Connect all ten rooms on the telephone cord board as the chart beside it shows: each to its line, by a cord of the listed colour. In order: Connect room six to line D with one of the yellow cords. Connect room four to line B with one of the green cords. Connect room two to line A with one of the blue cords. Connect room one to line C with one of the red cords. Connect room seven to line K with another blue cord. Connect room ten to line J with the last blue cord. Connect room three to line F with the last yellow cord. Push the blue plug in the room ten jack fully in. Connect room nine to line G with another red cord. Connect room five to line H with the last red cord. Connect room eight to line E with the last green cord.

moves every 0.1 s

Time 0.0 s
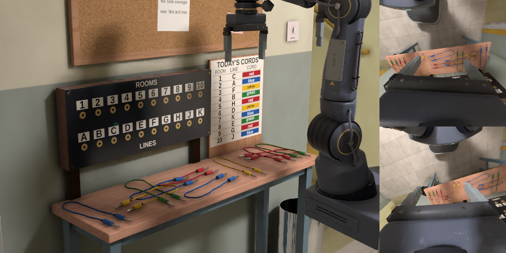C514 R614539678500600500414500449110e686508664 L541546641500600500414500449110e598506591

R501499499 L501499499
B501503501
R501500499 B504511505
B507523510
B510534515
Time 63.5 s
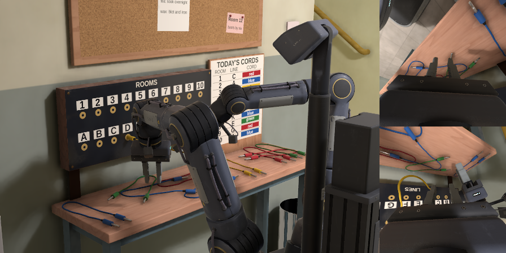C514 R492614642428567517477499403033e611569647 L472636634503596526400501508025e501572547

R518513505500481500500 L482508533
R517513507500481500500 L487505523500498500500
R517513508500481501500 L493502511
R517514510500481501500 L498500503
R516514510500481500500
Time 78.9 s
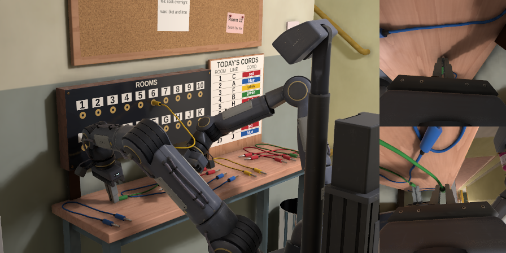C514 R486644642447565446572500430012e586573657 L442656644515596523435493575005e474587565

R504478497 L504474497
R507466494 L506460495
R508458492 L507451494
R511458489 L508448492
R515462485 L511452489
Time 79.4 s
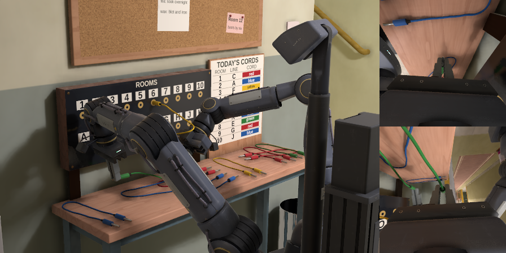C514 R489627639447566446571499430012e594570653 L445635642515596523435492575005e479582563

R520466479 L517457485
R525469473 L522461479
R530471471 L528465472
R529477472 L530472470
R529479471 L532475468
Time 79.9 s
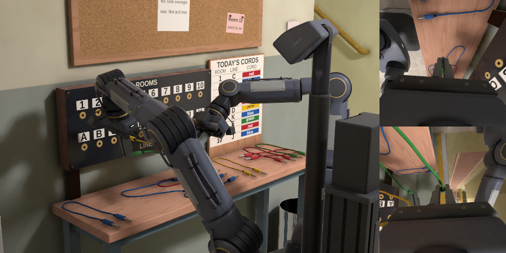C514 R502611625447565446571500430012e611569649 L457614629515596523435492575005e491575553

R528479472 L532476467
R523482476 L527480473
R516488483 L519486481
R509494492 L510493490
hold
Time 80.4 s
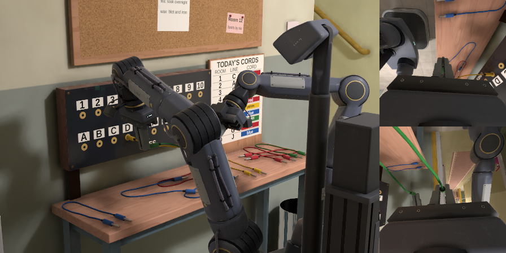C514 R512603614447565446571500430012e621571649 L469605616515596523435492575005e504572543

hold
hold
R501499499
hold
B499506500
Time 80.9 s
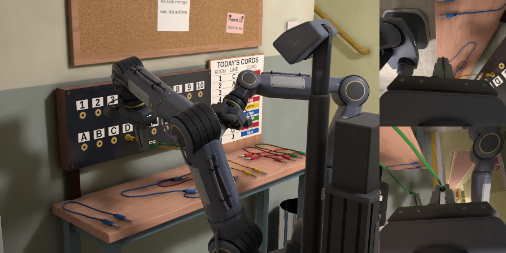C514 R512603614447565446572500430012e621571649 L469605617515596522435493575005e504572543

B497517500
L499499498500500500500 B494530500
B492541500
B491549500
B489555500
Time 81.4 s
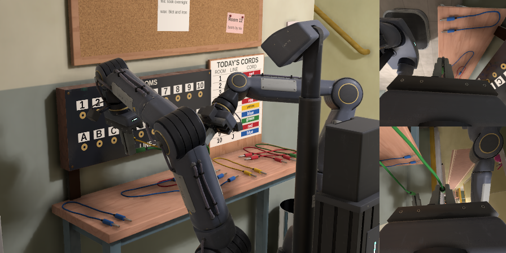C514 R502603600447565446572500430012e611571635 L458605602515596522435493575005e493572528

B488560500
B488562500
B489561500
L501500500 B489558500
B490554500
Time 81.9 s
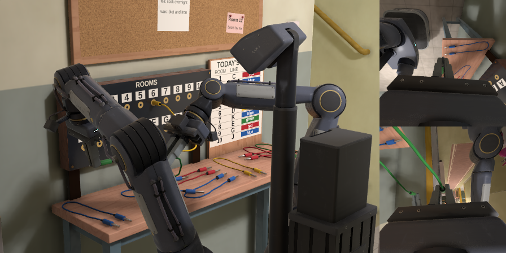C514 R482603572447565446572500430012e591571607 L438605575515596522435493576005e473572501

B491545500
B493535500
B495524500
B498513500
hold
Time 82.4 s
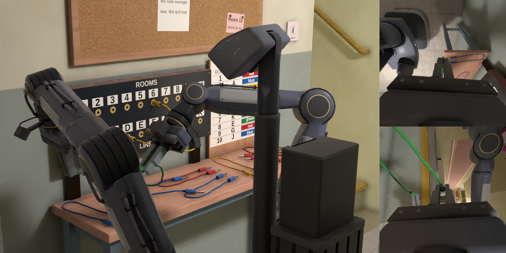C514 R472603558447566446572500430012e581571593 L428605560515596522435493575005e463572487

hold
R501500500
hold
hold
hold
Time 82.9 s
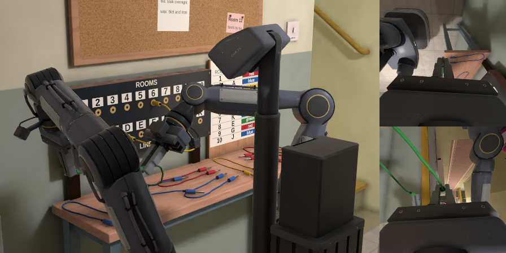C514 R472603558447565446572500430012e581571593 L428605561515596522435493575005e463572487

hold
R501499501 L502499501
R501498508500504500500 L506500508500502499500
R501496517500508500500 L512501518501504497500
R502494528500513500500 L519502530501506496500
R502493536500517501500 L524503537501508495500
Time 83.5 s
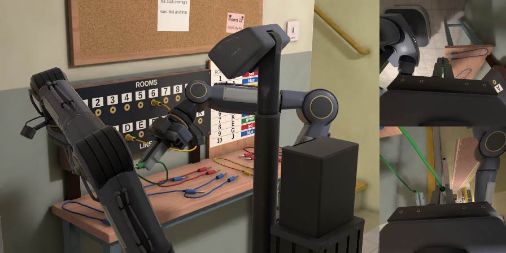C514 R472602566442565452563499422012e584572593 L433606568520596522439495579005e459573491

R502492539500518501500 L527504540502509494500
R502492539501518500500 L526503540502509494500
R502492539501518500500 L526503540502509494500
R502492540500518500500 L526503541502509494500
R503491540500518500500 L527503541502508494500
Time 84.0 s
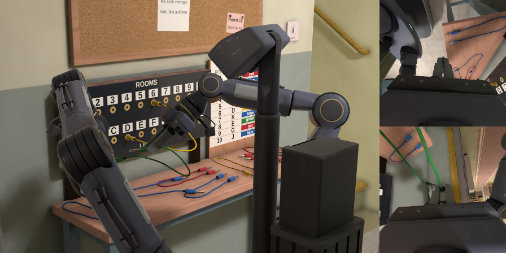C514 R473598588428565475533500406012e591574592 L447608591534592519453499588005e448577508

R503492539501518500500 L525503538502508495500
R503492539501518500500 L520502531502507496500
R503492540500518501500 L515501522501505497500
R504492539500518501500 L508500511501502498500
R504492538501518500500
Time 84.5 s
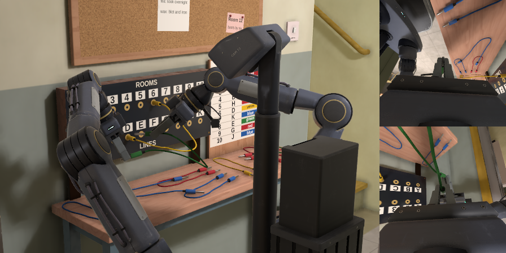C514 R475594611424565501499500400012e593574591 L457610606542589517463500593005e445581522

R504491538501518500500
R503492539500518500500
R503492540500518500500
R503493539501518500500
R502495537501518501500
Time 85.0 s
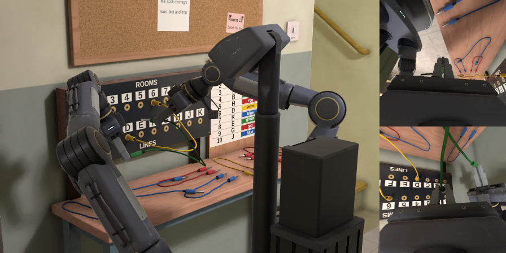C514 R476589633429565527465500406012e589573591 L457610606543589517463500593005e445581522

R499497536500517501500
R495499537500517500500
R491503535501517500500
R484508533501516500500
R480511529500514500500
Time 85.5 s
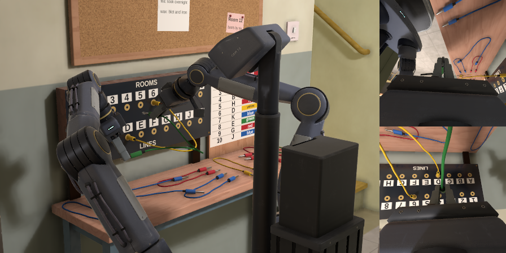C514 R472591653440565548438500422012e577570594 L457610606543589517463500593005e445581522

R482511523500512500500
R487508516501509501500
R493503508
hold
R501499499500500500500
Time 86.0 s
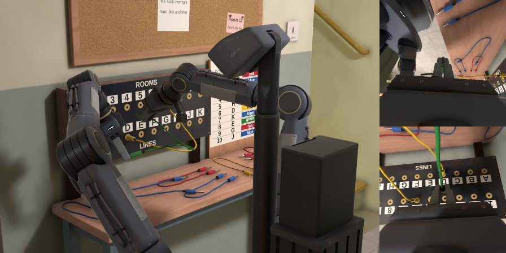C514 R466594661447564556428500431012e568570597 L457610606543589517463500593005e445581522

hold
hold
R497497503
R492493507
R488490512
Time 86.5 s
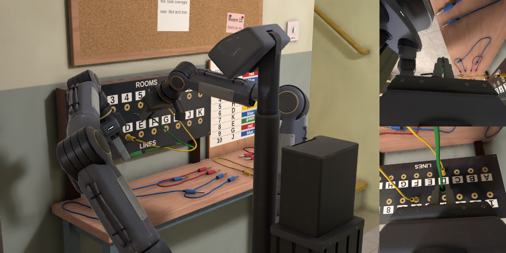C514 R464593662447564555428500431012e566570598 L457610606543589517463500593005e445581522

R486488514
R486491514
R489495511
R491498509
R492499509
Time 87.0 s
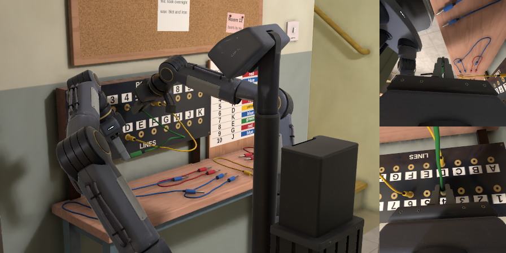C514 R457590669447564555428500431012e556571602 L457610606543589517463500593005e445581522

R491500509
R491500509
R491500510
R490500512
R491500511
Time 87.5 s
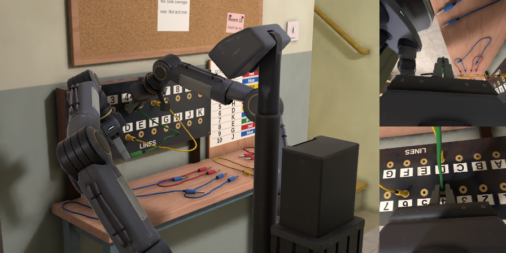C514 R453590673447565555428500431012e549573604 L457609606543589517463500593005e445581522

R492500510
hold
hold
hold
R497500504501500501500
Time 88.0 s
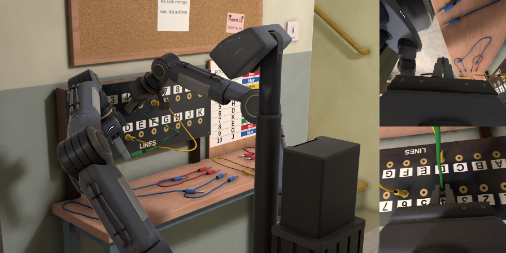C514 R453590674448566554428500431012e548574605 L457609606542589518463500593005e445581522

R501500500500500500514
R502500499
R501500499
hold
hold
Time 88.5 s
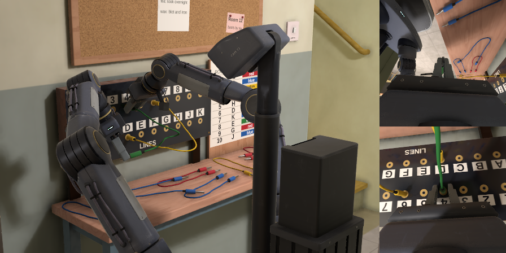C514 R453590674448566554428500431026e549573605 L457610606543589517463500593005e445581522

hold
R502498497
R507497492
R513495486
R521492478500497500500
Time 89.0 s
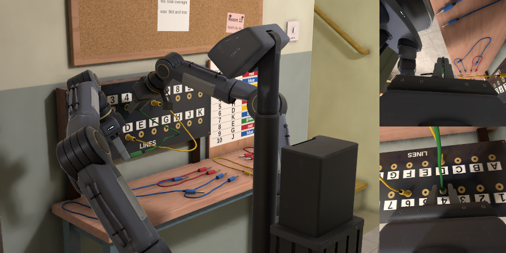C514 R457589669448566554428500430026e553572603 L457610606543589517463500593005e445581522

R526491472500494500500
R527492468500489500500
R524495468500485499507
R520500469500483498500
R515504469499482497500
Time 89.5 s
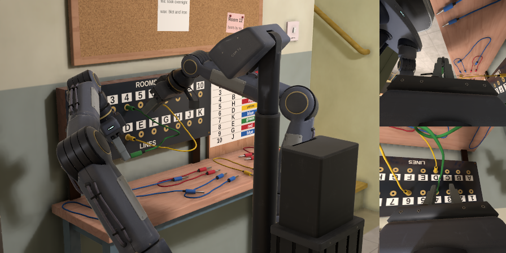C514 R469587652437567540448501415033e572570597 L457610606543589517463500593005e445581522

R511508471499482497500
R508510471499483497500
R507511472499483497500
R507512472500483496500
R507512472500483496500
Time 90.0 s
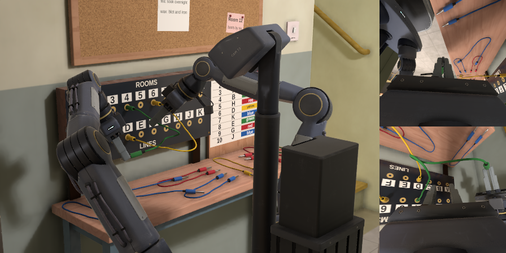C514 R473593637432571517479503402033e581571594 L457610606543589517463500593005e445581522

R508512472499482496500
R508512472499482496500
R507512472499483496500
R505510473500483497500
R502510474500483497500
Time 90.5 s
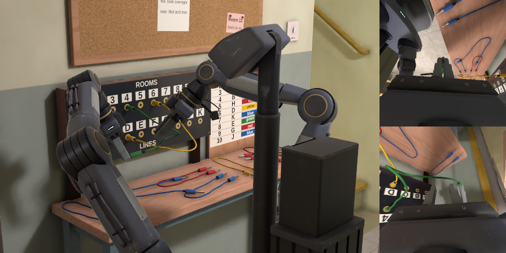C514 R477599622435576494512503401033e584571592 L457610606543589517463500593005e445581522

R497510474499483496500
R492509475499483496500
R491505481500486497500
R492503487500490498500
R496502493
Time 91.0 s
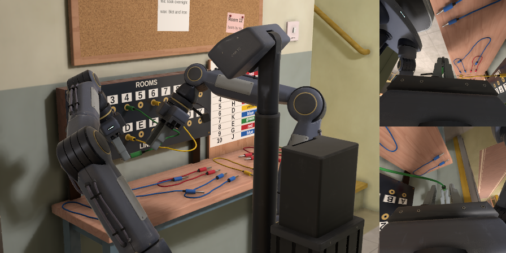C514 R472603612443579478537500407033e577571595 L457610606543589517463500593005e445581522

R499500498
R501499499500500500500
hold
R499500499
R492505496
R484509493
